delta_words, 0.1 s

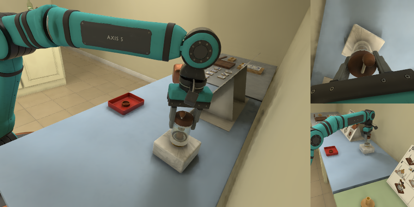R 112 297 396, 0 100 0, -100 0 -3, 55. Camera 423, 5 51 86, 99 -10 0

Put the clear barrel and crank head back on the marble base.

R left 1 down 2 cw 23 close 10
